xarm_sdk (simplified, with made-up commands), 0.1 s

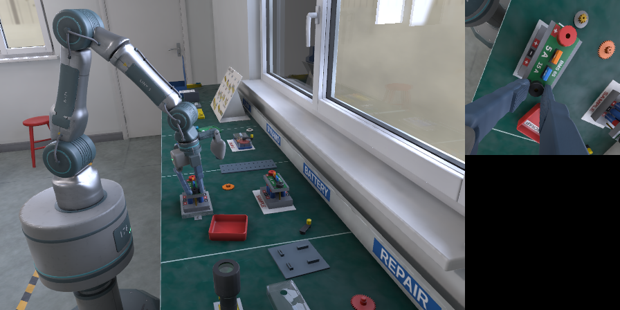R 458 -40 94, 10 4 -99, 89 44 10, 24. Base. Camera 647 -1026 629, -7 92 -39, 100 5 -5
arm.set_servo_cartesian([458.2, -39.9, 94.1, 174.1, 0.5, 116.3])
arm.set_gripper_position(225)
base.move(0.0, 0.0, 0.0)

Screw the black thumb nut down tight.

arm.set_servo_cartesian([457.9, -40.1, 93.8, 174.2, 0.4, 115.2])
arm.set_gripper_position(112)
base.move(0.1, -0.2, 0.0)
